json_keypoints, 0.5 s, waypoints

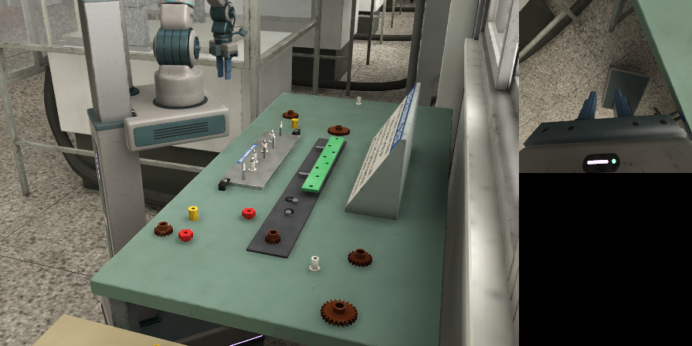R 310 282 115, 0 0 -100, 30 -95 0, 32. Base. Camera -361 -1514 632, 37 82 -43, 91 -41 0
{"arm": {"points": [309.8, 282.6, 234.5, 301.8, 307.1, 114.5, 317.4, 257.7, 114.6]}, "base": [0.0, 0.0, 0.000]}

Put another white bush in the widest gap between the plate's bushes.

{"arm": {"points": [473.2, 206.3, 234.1, 474.1, 231.8, 114.0, 471.2, 180.1, 114.2]}, "base": [0.2, 0.0, -0.001]}
